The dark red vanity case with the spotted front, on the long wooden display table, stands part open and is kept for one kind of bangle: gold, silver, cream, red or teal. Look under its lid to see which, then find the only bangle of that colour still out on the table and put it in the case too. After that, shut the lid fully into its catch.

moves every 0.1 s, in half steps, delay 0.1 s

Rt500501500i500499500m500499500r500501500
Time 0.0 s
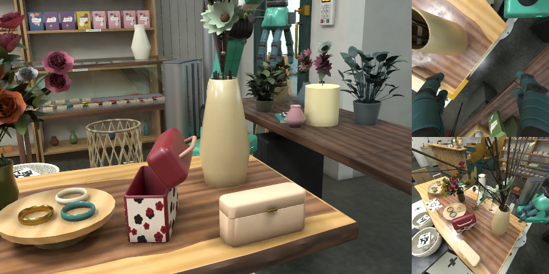C516 R551524551500600500551500586126t518426647i518574647m482574647r482426647e526497612

R497502508498510501500t500512500i500488500m500488500r500512500
R491502519495524502500
R482502534492540501500t500511499i500489499m500489499r500511499
R476504541488552503500t500507499i500490499m500490499r500510499
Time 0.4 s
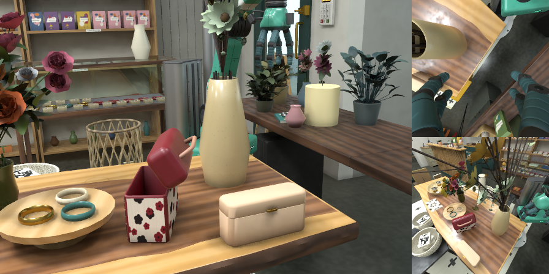C516 R549524555499600497564503577107t518438647i518562647m482562647r482438647e524494620

R471508543487560501500t500506500i500489500m500489500r500511500
R466510543487564499500t500505500i500488500m500488500r500512500
R459510540486564497500t500506500i500488500m500488500r500512500
R452514534485564496500t500507500i500488500m500488500r500512500
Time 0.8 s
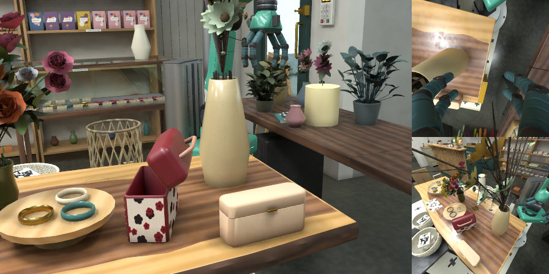C516 R542526563495599488591509540087t518445646i518548647m482548647r482452647e517489636

R446516530486564493500t500508500i500488500m500488500r500512500
R441518526487564490500t500509500i500488500m500488500r500512500
R438520523486562489500t500509500i500488500m500488500r500512500
R435520522486562489500t500509500i500488500m500488500r500512500
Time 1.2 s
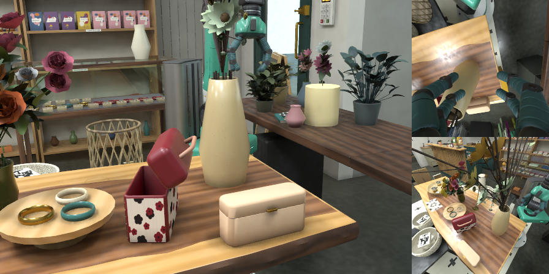C516 R530530569495598481600504495063t518456646i518535647m482535647r482465647e511488651

R433522521486562489500t500511500i500488500m500488500r500512500
R432522519485562487500t500512500i500488500m500488500r500512500
R431522517486562484500t500512500i500488500m500488500r500512500
R431522513486562484500t500512500i500495500m500495500r500505500
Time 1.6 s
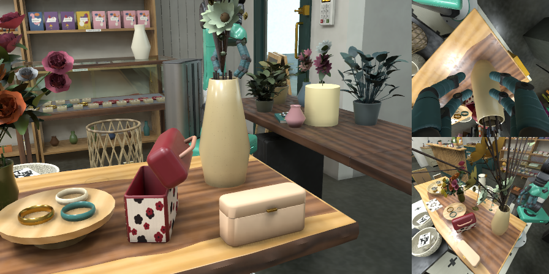C516 R515535573494596473587492451035t518469647i518521647m482521647r482479647e509488663

R433524507486560482500t500512500i500495500m500495500r500505500
R437524501488560481500t500511500i500497500m500497500r500503500
R439522494487560480500t500507497i500485495m500485495r500515495
R442522486487560480500t500504500i500498500m500498500r500502500
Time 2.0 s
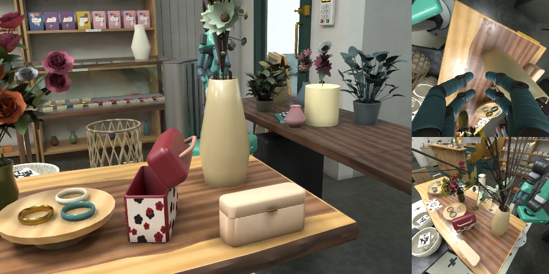C516 R502540573494594466556475421015t518483646i518514646m482514646r482486646e512489669

R444522481486558478500t500509497i500487495m500487495r500513495
R446522476485558476500t500516494i500480490m500480490r500520490
R449522468487558475500t500499501i500505502m500505502r500495502
R452522464486558473500
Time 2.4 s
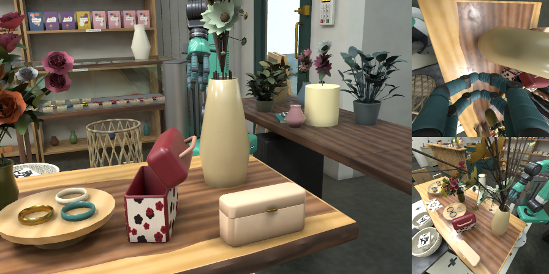C516 R490544568495591459512460409000t518491644i518503642m482506643r482494643e515489666

R452524460486556473500
R453524457488556473500
R454522455487556471500m500502500r500498500
R453522453487556471500i500501500
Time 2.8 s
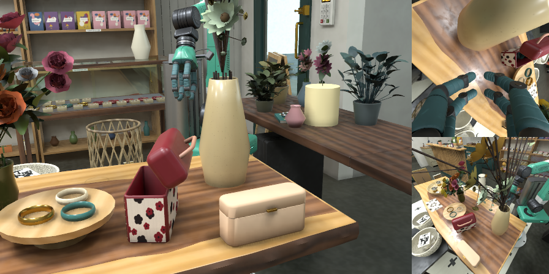C516 R480549559495588453466454418014t518485646i518515647m482515647r482485647e513488658

R455522452489556470500
R458522449489556470500
R461524445489556470500
R463522444490556472500
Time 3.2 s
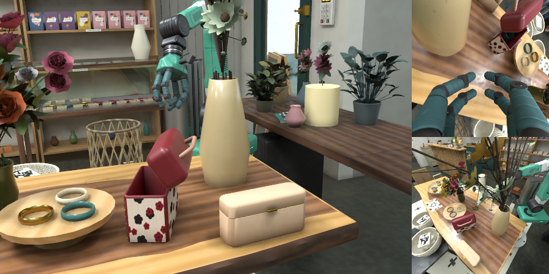C516 R471554548494585448428460443015t518484646i518515647m482515646r482485646e508488647

R463522440492558471500
R464522437492558473500
R464522437491558474500
R464524437488558473500
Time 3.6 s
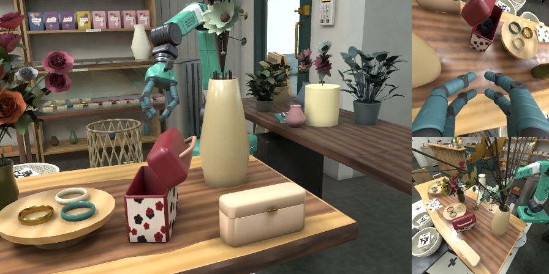C516 R463558535489584446405475482015t518484646i518515647m482515646r482485646e502490635

R466524438488556473500
R467522440489554474500
R472518447490548476500
R477514458490538482500
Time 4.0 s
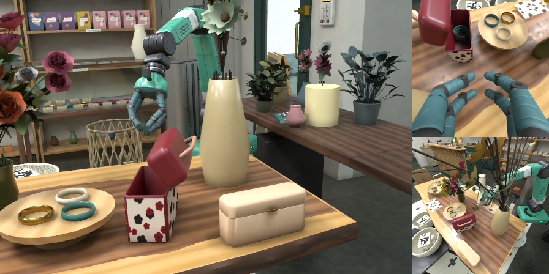C516 R456563523484582445402494521015t518484646i518515647m482515646r482485646e497493623

R486508473493524488500
R494504487
R497500497499504498500
hold
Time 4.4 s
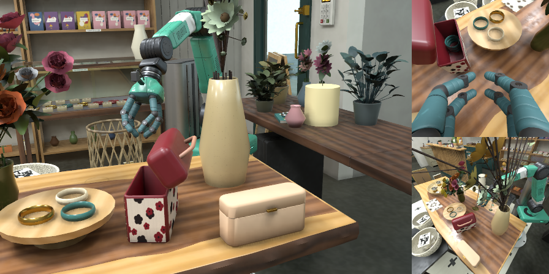C516 R453564519482581445405500532015t518484646i518515647m482515646r482485646e496494620

hold
R499500498
R491504480496500502500
R482510458493500503500
R470514437491500504500
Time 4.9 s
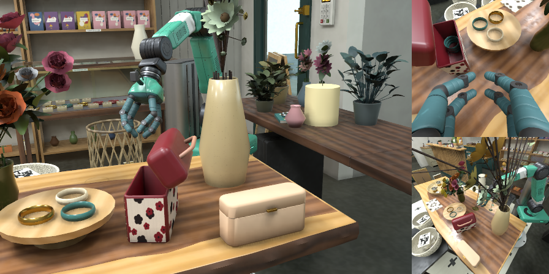C516 R452565516481580443405500532015t518484646i518515647m482515646r482485646e494496617

R464516422488500503500
R460518413486498504500
R458518409485498505500
R457518412485500506500
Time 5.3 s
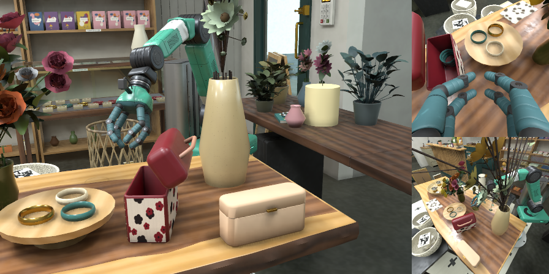C516 R444568499480575437405500531015t518484646i518515647m482515646r482485646e488504603

R457518412485500506500
R459518411485500505500
R458518409485500505500
R459518411485500505500
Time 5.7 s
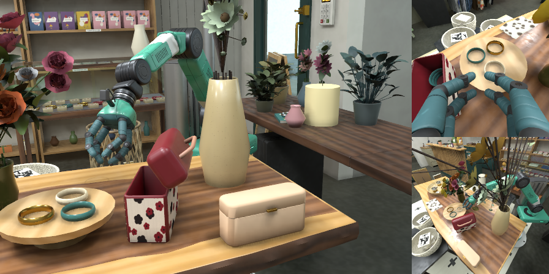C516 R435571481477567430405500531015t518484646i518515647m482515646r482485646e481516590

R459518411485500506500
R460516419486500504500
R465514426486500504500
R471510443488500503500
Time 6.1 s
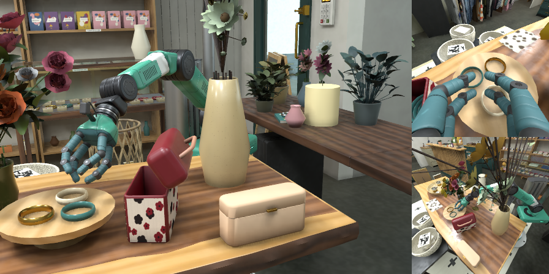C516 R426575463475560424405500531015t518484646i518515647m482515646r482485646e474534577

R480508459493500503500
R488502477
hold
R499498498
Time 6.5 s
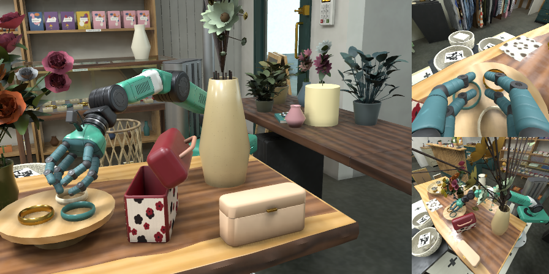C516 R422576455474556422405500531015t518484646i518515647m482515646r482485646e472544572

hold
hold
hold
R499522492
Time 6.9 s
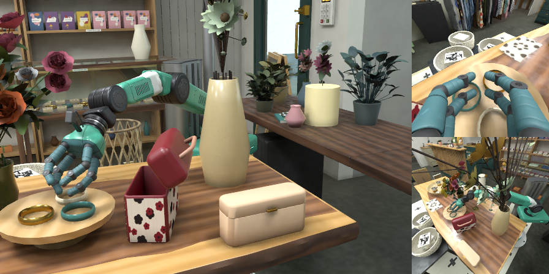C516 R422576455474556421405500531015t518484646i518515647m482515646r482485646e472544572

R498546486498498501500
R499552487
R499538494
R499520498
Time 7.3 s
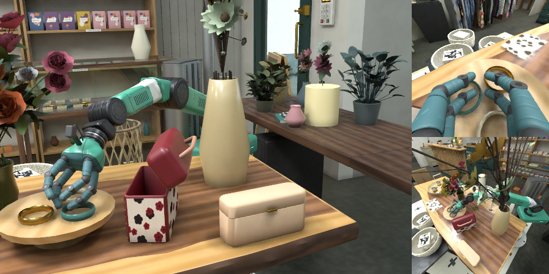C516 R422585453474555421405500531015t518484646i518515647m482515646r482485646e471548570

hold
R500506500
Rt500505500i500495500m500496500r500504500
hold
Ri500495500m500495500
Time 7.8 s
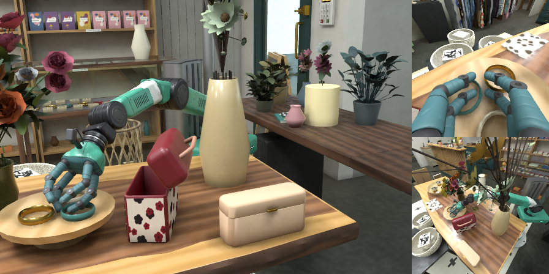C516 R422585453474555421405500531008t518488646i518512647m482513647r482486647e471548570

Rt500505500i500494500m500495500r500505500
Rt500505500i500494500m500495500r500505500
Ri500494500m500495500r500505500
Rt500504500m500495500r500506500
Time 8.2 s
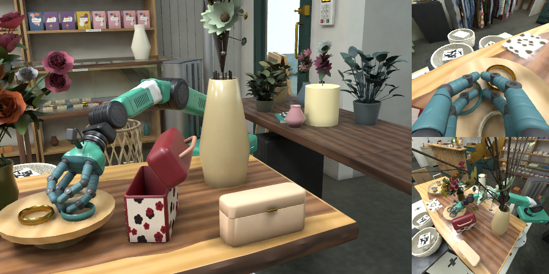C516 R422585453474555420405500530000t518493647i518507647m482508647r482488647e471548570

Rt500501500i500497499m500498500r500503499
Rt500504498i500494497m500495497r500507497
Rt500503498r500506497
hold
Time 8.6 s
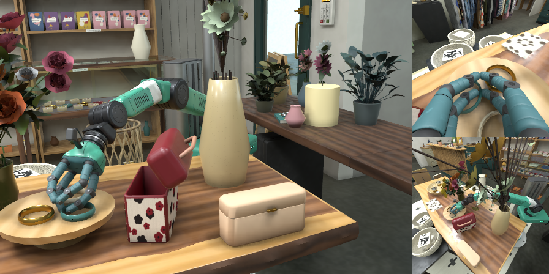C516 R422585453474555420405500530000t518493647i518506647m482507646r482489647e471548570

hold
R504498500503494501500
R513484501504482505500
R527466501505470511500
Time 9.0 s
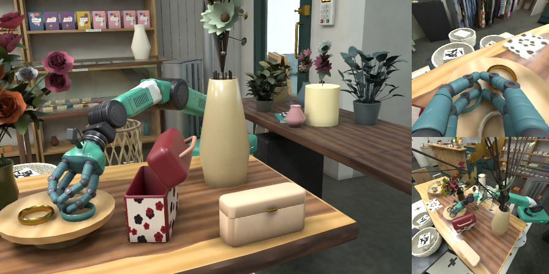C516 R423584453478556420403498525000t518493647i518506647m482507646r482489647e470548571

R538450503502458514500
R548446505499450518500
R552444508496444517500
R555448511494446516500
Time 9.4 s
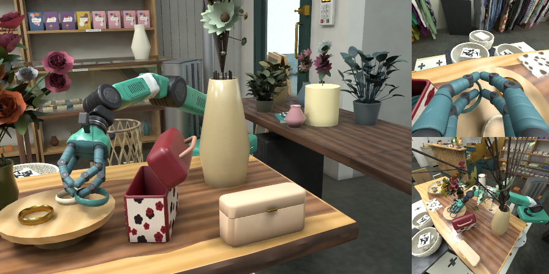C516 R433573453499555416401486492000t518493647i518506647m482507646r482489647e469546572

R551460512491450515500
R548468514489454516500i500496498
R548476514488454516500
R542486512487460515500t500502499
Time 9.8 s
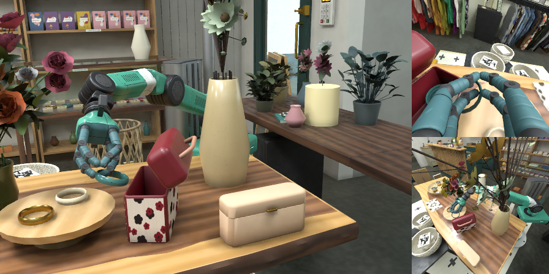C516 R445566456522550416412473461000t518493647i518506647m482507646r482489647e467546574

R536492508489468514500
R524496505493478510500
R514500503497488503500
Ri500496498
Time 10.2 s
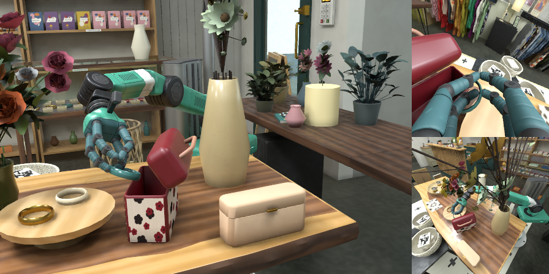C516 R450565457533547418422465448000t518493647i518506647m482507646r482489647e466547573

hold
hold
R520508500499494494500
R539514500500486489500
R547520497499482494500
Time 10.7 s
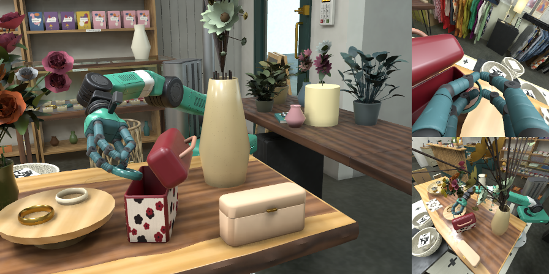C516 R453566457537546419423467446000t518493647i518506647m482507646r482489647e467547573

R542524497500484500500
R534524498501486506500
R525520498500490511500
R518520496499492513500t500503498i500494497m500494498r500507497
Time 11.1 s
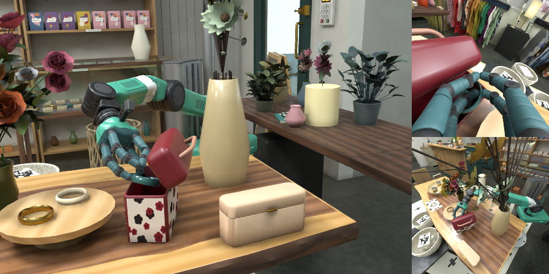C516 R462570457545547424430466438000t518493647i518506647m482507646r482489647e468550571

R516516497499494513500i500496498m500495499r500506498
R513516499502494514500i500495497m500494498r500507497
R510516498502494514500
R510518498501494517500
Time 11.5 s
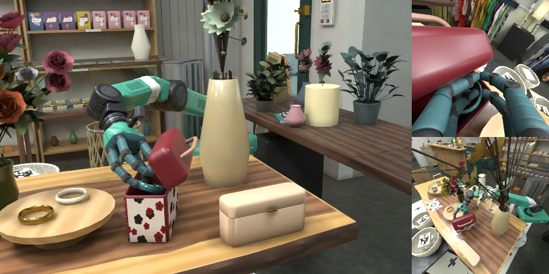C516 R465574456544552426436460434000t518493646i518505646m482507646r482489647e471550570

R510518498502494519500t500502499i500496499m500496498r500506498
R510516498504496518500i500497499
R509518496505496515500
R508516499505496515500t500502499
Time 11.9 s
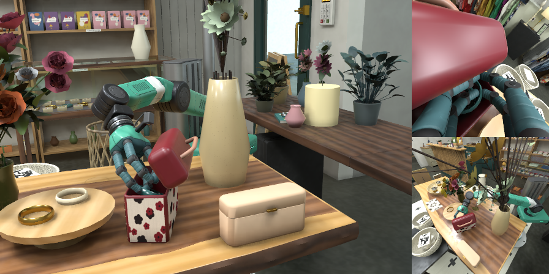C516 R467578456540558429445453431000t518493646i518506646m482508646r482489647e473550568

R508514499504496514500r500505498
R506508499501498508500t500497499i500502499m500500499r500502498
Rt500490500i500510500m500507500r500495499
Rt500486501i500516501m500512500r500490500
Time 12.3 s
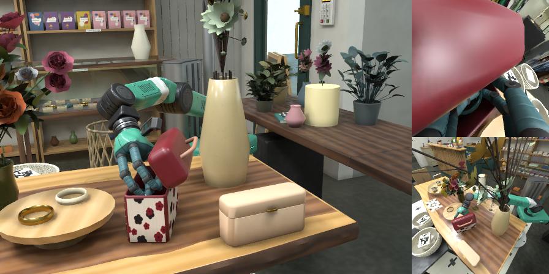C516 R468581455536562431450451429000t518491645i518506646m482509646r482490646e475550568

Rt500488501m500512501r500489501
hold
Rt500498500m500504500r500497500
Rr500499500
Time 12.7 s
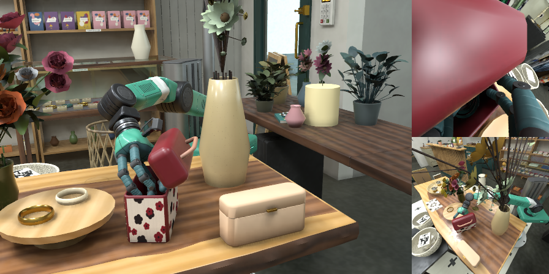C516 R468581455536562431450451429027t518478646i518521647m482521647r482479647e475550568

hold
Rt500501500i500499499
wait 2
R495490504499498498500
R490480511496498495500
R482474514495498493500
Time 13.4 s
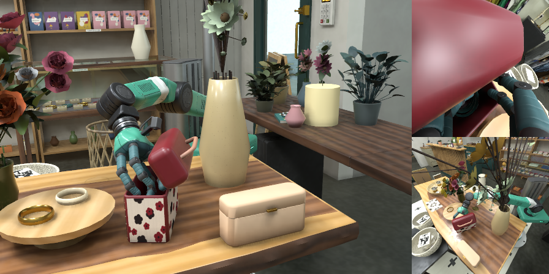C516 R467579456538561430450451429026t518479646i518521646m482521646r482479647e474549569

R479468518494498492500
R475470518493498490500
R469464520493500490500
R464460522494500487500
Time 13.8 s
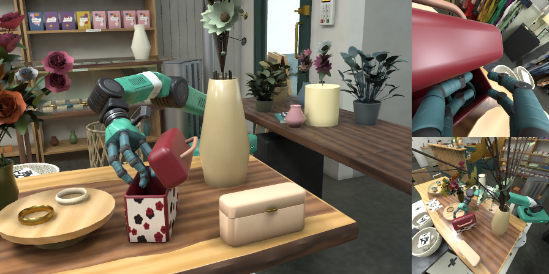C516 R462572460542555428447451431026t518479646i518521646m482521646r482479647e470546572

R458458525495502483500
R466452528500506474500
R482446530504508465500
R501456522510508463500
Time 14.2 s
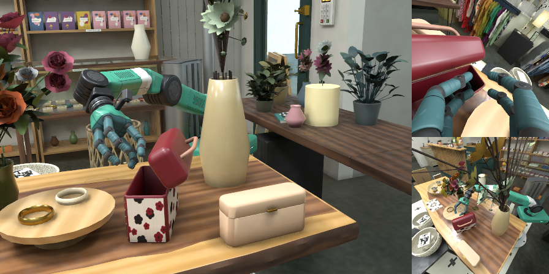C516 R456561466549546426436461434026t518479646i518521646m482521646r482479647e464545576

R513468514511506469500
R513482505507502482500
hold
R500502500501500497500
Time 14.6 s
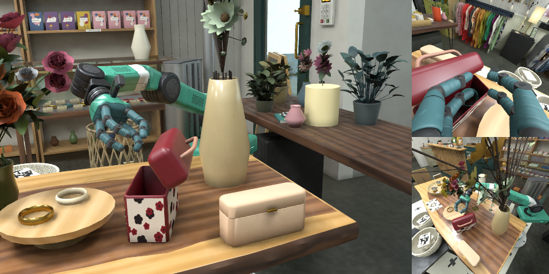C516 R458557468554542427430474434026t518479646i518521646m482521646r482479647e463545576

hold
hold
hold
R516486502501498508500t500504500i500496500m500496500r500505500
R535472504504496514500
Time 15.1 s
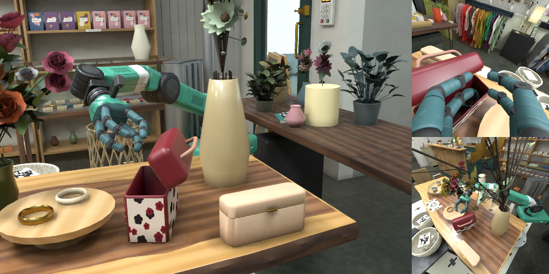C516 R458557468553543427430475434026t518479646i518521646m482521646r482479647e464543577

R549462507504496520500t500504500m500496500r500505500
R551464506505496522500t500504500i500496500m500495500r500505500
R560462508506494524500t500504500i500496500r500505500
R567466508506492524500t500504500m500495500r500505500
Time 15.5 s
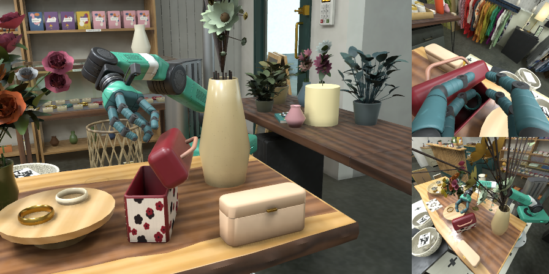C516 R468549469549552430436467431016t518484646i518516646m482516646r482485647e472535577

R571472508507490525500t500504500i500496500m500495500r500505500
R570482506508490527500t500504500i500496500m500495500r500505500
R565502504507488525500t500504500i500496500m500495500r500505500
R557518506507484525500t500504500i500496500m500495500r500505500
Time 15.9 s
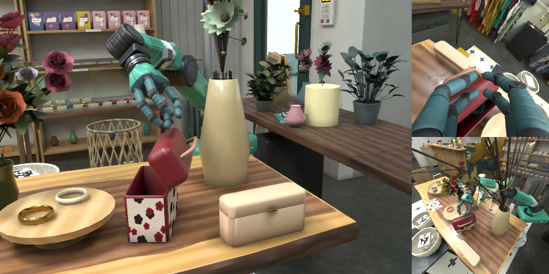C516 R482545470543564436448460425006t518489646i518512646m482511647r482491647e482530576

R541530504506484524500t500504500i500496500m500495500r500504500
R529532501504486518500t500504500i500496500m500495500r500503500
R514522503502490510500t500504500i500496500
Rt500501499i500498499m500496498r500505498
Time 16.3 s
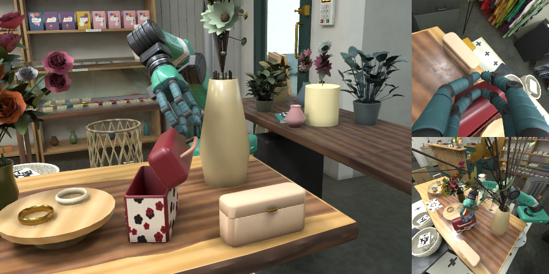C516 R490551471539573443463456418000t518494647i518508647m482507647r482493648e487529575

Rt500506497i500491496m500489495r500512495
Rt500504499i500494498m500493497r500508497
Rt500504499i500495498
R488508499501502497500r500507497
R476514500499504494500
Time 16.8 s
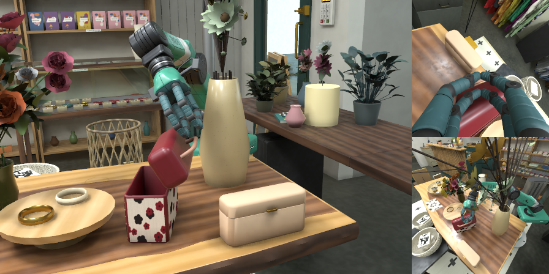C516 R490551471539573444464456418000t518495647i518507647m482506647r482494647e486530575

R468508501500506489500r500506497
R466494502500506485500
R465492500501508482500t500503498m500494497
R462492499498508481500
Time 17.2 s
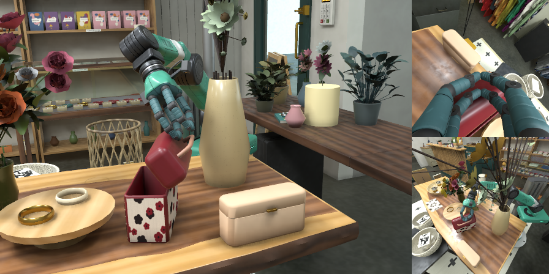C516 R483552471543569442456460420000t518495647i518507646m482506647r482494647e481533575

R464494503498508481500
R463502501499508483500r500506497
R465508500502510484500i500496498
R467510499502510484500r500505497
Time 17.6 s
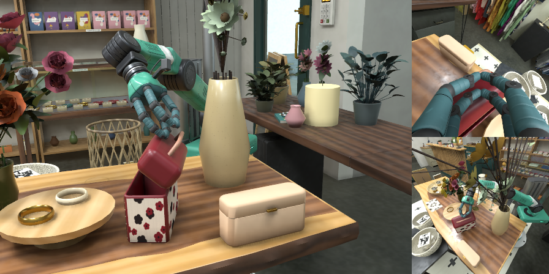C516 R476551472548563439447465423000t518494646i518507646m482506647r482494647e475535576

R465510500501508482500t500503498m500495497
R465510500501508482500t500502499m500495498
R466512502501508482500
R468514501501508482500
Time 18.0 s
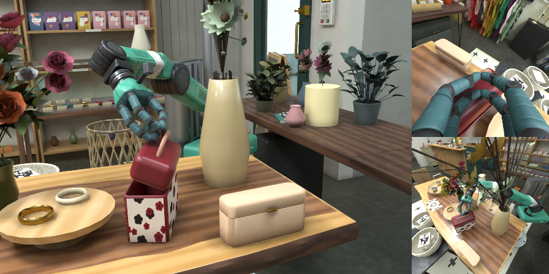C516 R469553472551557436438474426000t518494646i518507646m482506646r482494646e470538576

R468516501502508484500m500495498r500505498
R470518500502508484500
R473516499502506484500
R476516500501506487500m500496498
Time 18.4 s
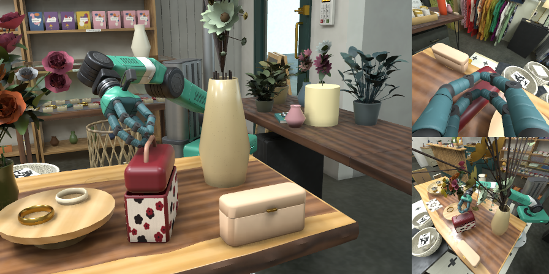C516 R463556472554551434431482430000t518494646i518507646m482507647r482494646e465542577

R487510499501504493500
Rr500504498
hold
hold
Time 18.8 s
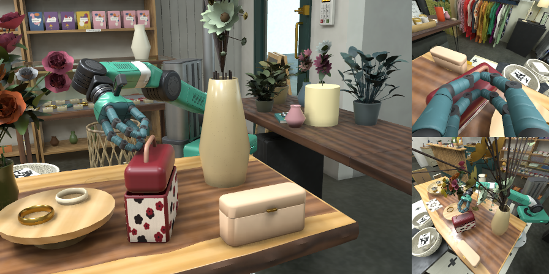C516 R460558472555549433429486431000t518494646i518507646m482507646r482494646e464542577

R496484517
R492466536i500497499
R486446554t500497499i500502499m500503499r500498499
R487442560t500487500i500512500m500514500r500486500
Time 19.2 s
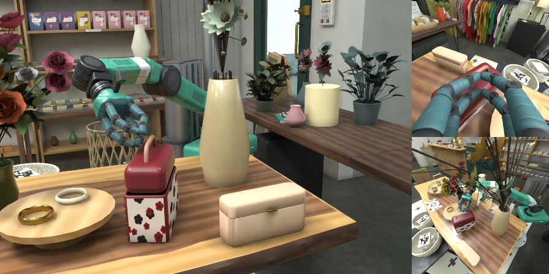C516 R459553477555549433429486431000t518494646i518507646m482507646r482494646e465533583

R487444560t500481501i500519501m500521501r500479501
R489448555t500483501r500481501
R492460541
R492472527t500497500m500504500r500496500
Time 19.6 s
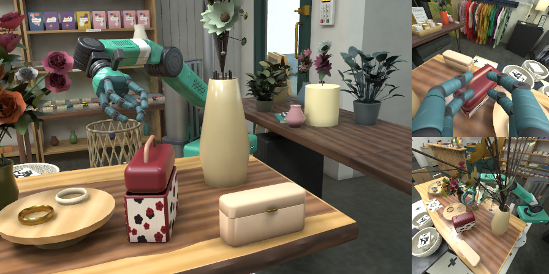C516 R456542489555549433429486431032t518475647i518524647m482525647r482475647e466522592

R497486514
Rm500499500
Rr500501500
R500500500
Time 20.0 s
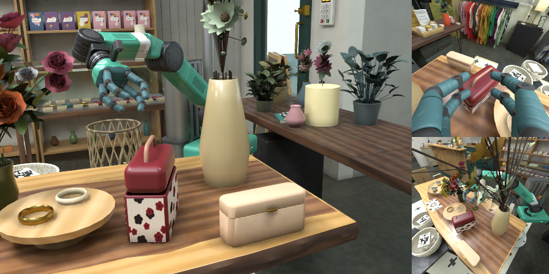C516 R456539491555549433429486431036t518474647i518526647m482527647r482473647e466521593

hold
Rt500501500m500499500r500501500
hold
Ri500499500
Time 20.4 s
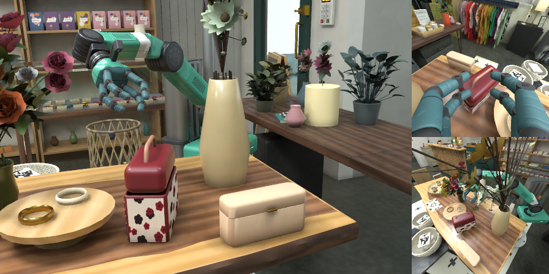C516 R456539491555549433429486431036t518474647i518526647m482526647r482474647e466521593

hold
hold
hold
hold
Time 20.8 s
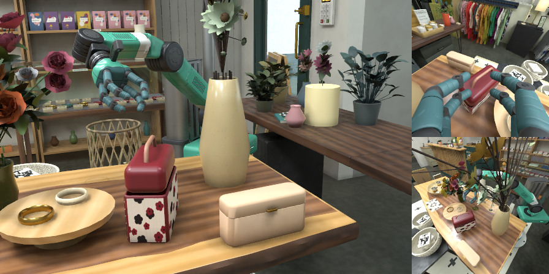C516 R456539491555549433429486431035t518475647i518526647m482526647r482474647e466521593

done
